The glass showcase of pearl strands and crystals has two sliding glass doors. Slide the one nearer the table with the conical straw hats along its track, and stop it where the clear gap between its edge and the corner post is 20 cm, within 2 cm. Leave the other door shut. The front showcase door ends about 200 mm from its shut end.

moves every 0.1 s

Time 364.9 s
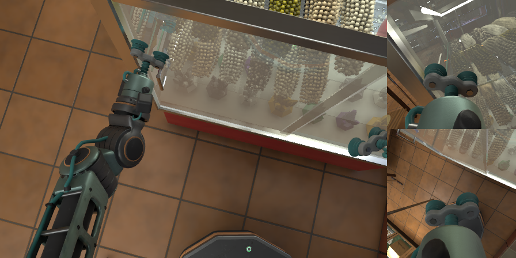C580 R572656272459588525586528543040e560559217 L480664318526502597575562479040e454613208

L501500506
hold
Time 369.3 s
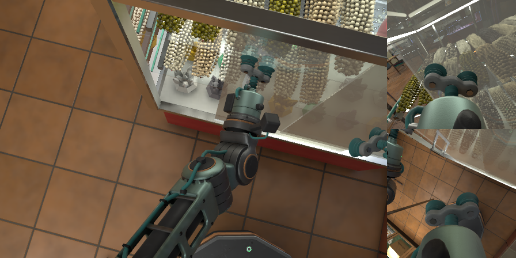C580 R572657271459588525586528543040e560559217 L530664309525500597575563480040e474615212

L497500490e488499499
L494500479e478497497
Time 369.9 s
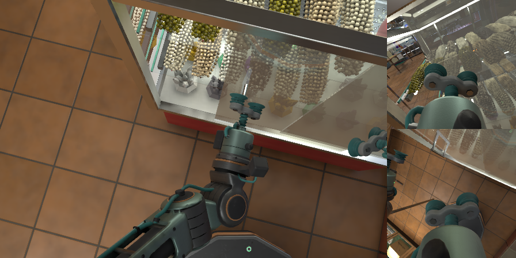C580 R572656271459588525586528543040e560559217 L524664290526500597575562480040e459613209

L493500476e494487494
L498500488
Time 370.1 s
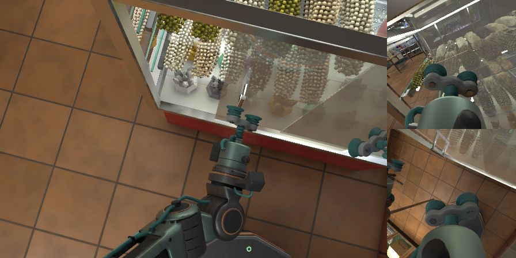C580 R572657271459588525586528543040e560559217 L523664286526500597575563480040e457610208

L499500497
hold
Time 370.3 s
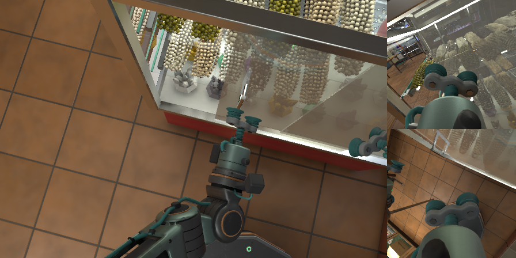C580 R572657272459588525586528543040e560559217 L523664286526500597575563480040e457610208

hold
hold
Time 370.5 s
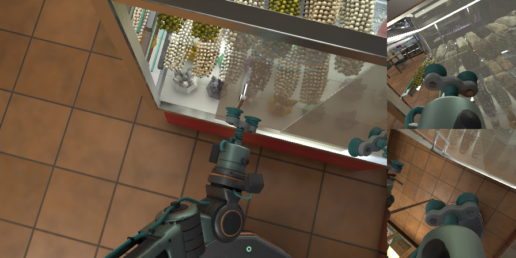C580 R572657272459588525586528543040e560559217 L523664286526500597575563480040e457610208

hold
hold
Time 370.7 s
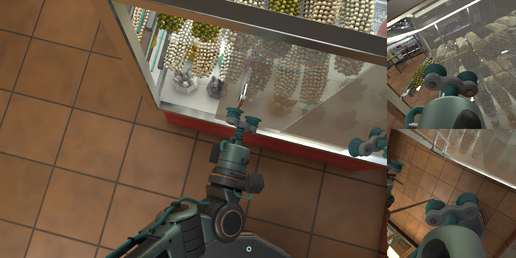C580 R572657271459588525586528543040e560559217 L523664286526500597575563480040e457610208

hold
hold
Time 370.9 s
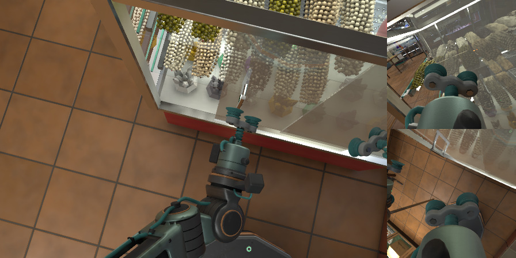C580 R572657272459588525586528543040e560559217 L523664286526500597575563480040e458610208

hold
hold
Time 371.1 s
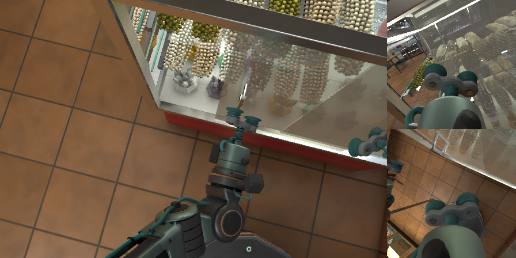C580 R572657272459588525586528543040e560559217 L523664286526500597575563480040e458610208

done
